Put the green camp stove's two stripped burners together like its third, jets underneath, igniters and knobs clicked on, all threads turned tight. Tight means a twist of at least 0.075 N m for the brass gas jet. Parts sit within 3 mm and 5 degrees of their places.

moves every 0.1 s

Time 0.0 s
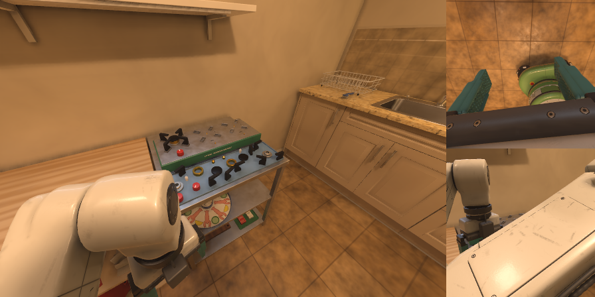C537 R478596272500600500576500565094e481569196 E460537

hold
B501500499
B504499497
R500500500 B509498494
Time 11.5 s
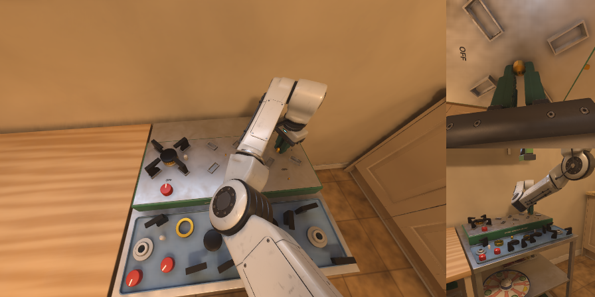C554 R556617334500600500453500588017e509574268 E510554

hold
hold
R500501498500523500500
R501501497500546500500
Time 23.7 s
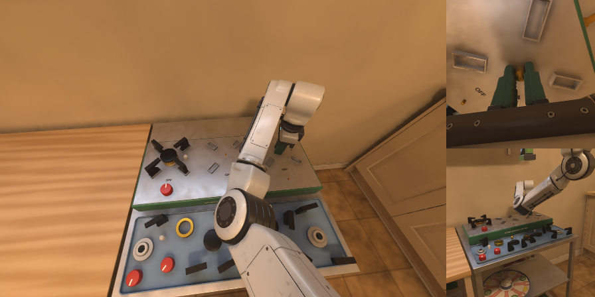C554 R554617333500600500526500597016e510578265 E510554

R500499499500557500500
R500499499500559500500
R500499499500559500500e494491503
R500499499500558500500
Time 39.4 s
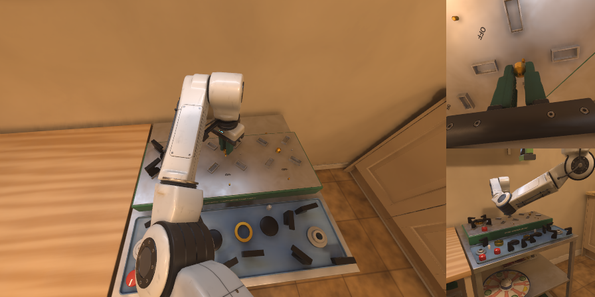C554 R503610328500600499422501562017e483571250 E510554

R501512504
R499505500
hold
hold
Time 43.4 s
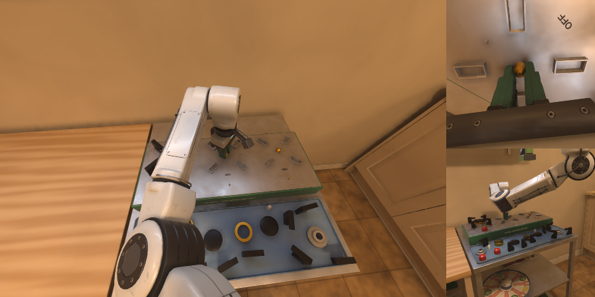C554 R502617329500600500438500421017e479566249 E510554

R502500502500557500500e499495502
R502500501500553500510
R502500501500534500500
R501500500500513500500
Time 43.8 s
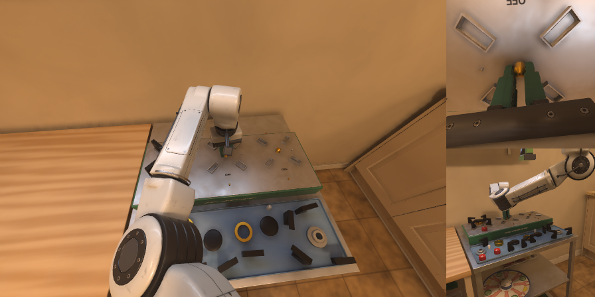C554 R503617329500600500402500480017e478564250 E510554

hold
R500500500
hold
hold
hold
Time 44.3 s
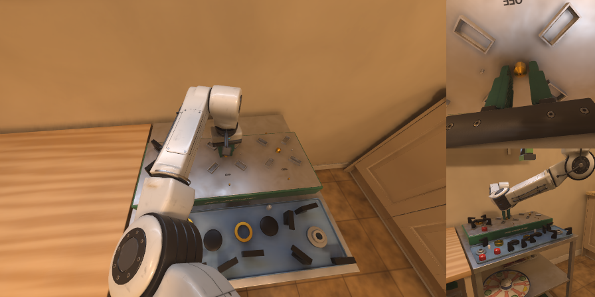C554 R503617329500600500402500482027e478564250 E510554

R499500499500476500500
R499500498500453500500
R499500497500443500500e505513497
R500500497500442500500
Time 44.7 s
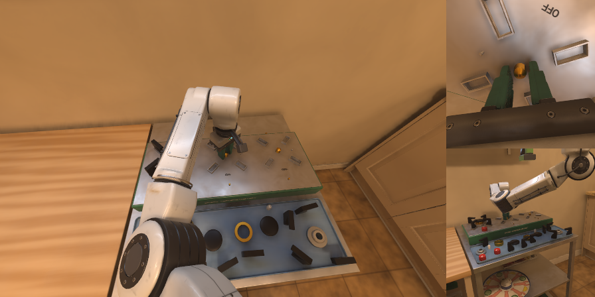C554 R502617328500600500433500426027e479567249 E510554

R501500498500442500500
R501499499500442500500e508513499
R502499499500442500500
R502500499500442500500
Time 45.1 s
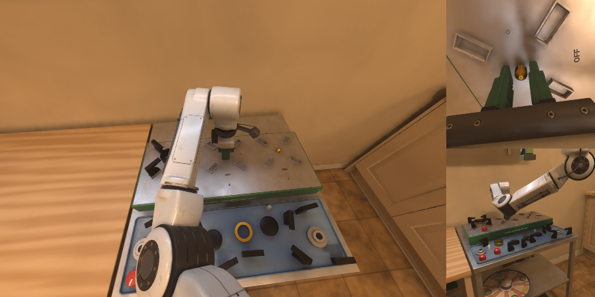C554 R503617328500600500511500401027e482572248 E510554

R501500500500442500500e510513500
R500500500500441500500
R500500499499441500500
R500500500499442500500e512512501
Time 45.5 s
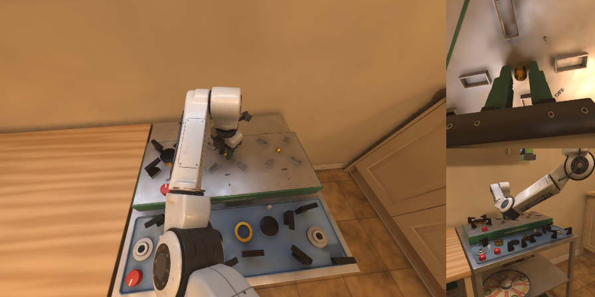C554 R503617328500600500583500444027e486577249 E510554

R500500500500443500500
R501500500500444500500e505505500
R500499500500445500500e500499500
R500500500500445500500e500499500
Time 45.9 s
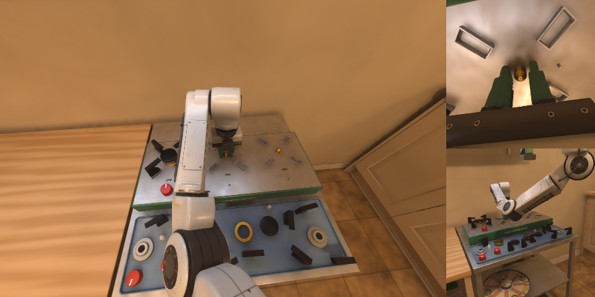C554 R503617328500600500599500512027e489580249 E510554

R500501499499445500500e499499500
R500500499499444500500
R500499500500444500500e500500500
R500500500500445500500e497497500
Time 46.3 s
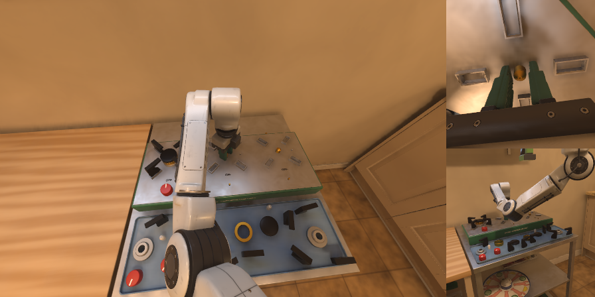C554 R503617328500600500551500586027e489580249 E510554

R499500500500445500500
R500500500500444500500e500501500
R501499500500456500473
R499499500500478500500
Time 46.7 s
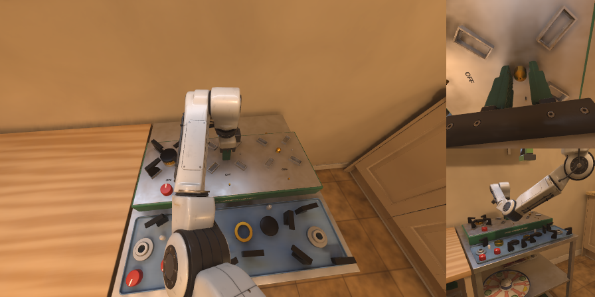C554 R503617328500600500485500599027e489580249 E510554

hold
hold
hold
hold
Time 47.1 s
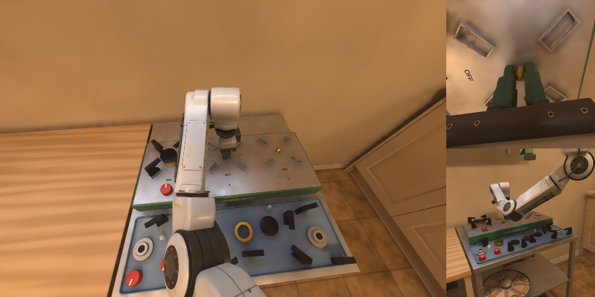C554 R503617328500600500483500599017e489580249 E510554

hold
hold
R501500500500513500500e491490500
R501500500500536500500
R500500500500553500500
